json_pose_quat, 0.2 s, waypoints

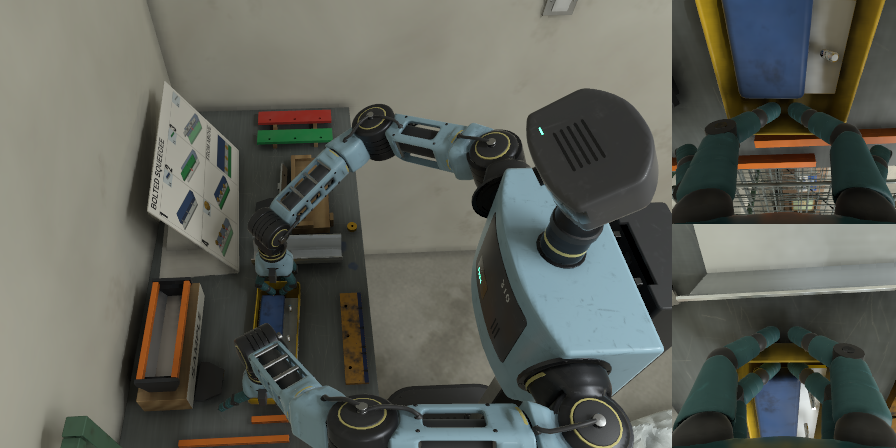R 498 -243 24, 0 0 -100, -100 4 0, 7, tips 19 -11 131, 19 12 131, -19 11 131, -19 -12 131. L 509 36 27, 1 8 -100, -100 5 0, 6, tips 19 11 131, 19 -11 131, -19 -92 115, -19 92 115. Base. Camera 399 421 1125, -3 -61 -80, -100 4 1
{"right": {"position": [0.498, -0.243, 0.024], "rotation": [0.002, 0.693, -0.721, 0.001], "gripper": 0.007, "thumb": [0.019, -0.011, 0.131], "index": [0.019, 0.012, 0.131], "middle": [-0.019, 0.011, 0.131], "ring": [-0.019, -0.012, 0.131]}, "left": {"position": [0.509, 0.036, 0.027], "rotation": [0.030, -0.689, 0.723, 0.028], "gripper": 0.006, "thumb": [0.019, 0.011, 0.131], "index": [0.019, -0.011, 0.131], "middle": [-0.019, -0.092, 0.115], "ring": [-0.019, 0.092, 0.115]}, "base": [0.000, 0.000, 0.000]}

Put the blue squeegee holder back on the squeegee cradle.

{"right": {"position": [0.499, -0.240, 0.024], "rotation": [0.002, 0.692, -0.722, 0.001], "thumb": [0.019, -0.012, 0.131], "middle": [-0.019, 0.012, 0.131]}, "left": {"position": [0.510, 0.032, 0.027], "rotation": [0.023, -0.690, 0.723, 0.024], "ring": [-0.019, 0.092, 0.116]}}
